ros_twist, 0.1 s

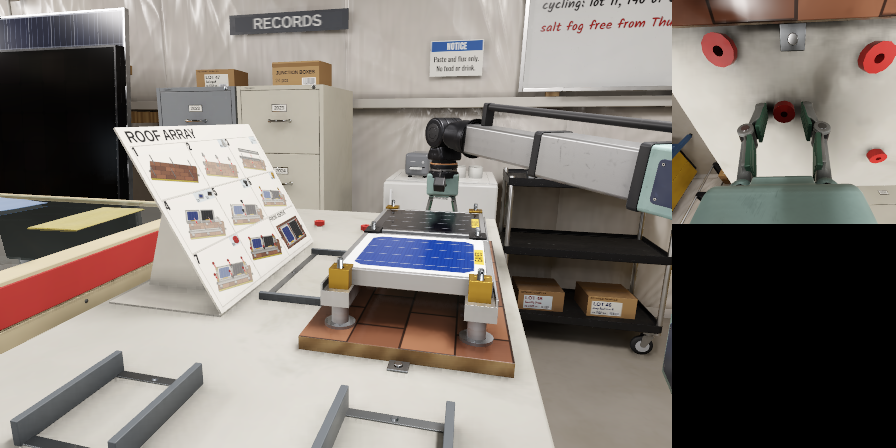R 562 606 897, 0 0 -100, -16 99 0, 44. Base. Camera -542 378 1157, 89 41 -22, 42 -91 0

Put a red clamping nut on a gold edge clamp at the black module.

twist: {linear: {x: 0.000, y: -0.001, z: 0.004}, angular: {x: 0.00, y: 0.00, z: 0.00}}
gripper: {position: 0.015}
cmd_vel: {linear: {x: 0.000, y: 0.000}, angular: {z: 0.00}}
